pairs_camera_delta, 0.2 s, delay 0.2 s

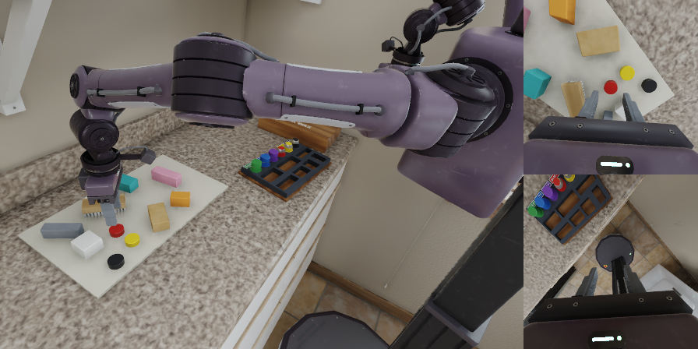R 322 -161 778, -13 80 59, 94 -9 32, 48. L -333 84 668, -13 80 59, 21 60 -77, 44. Base. Camera 577, 13 -80 -59

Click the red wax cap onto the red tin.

R: position x=+0 y=+0 z=+0 | L: position x=-1 y=+6 z=+4
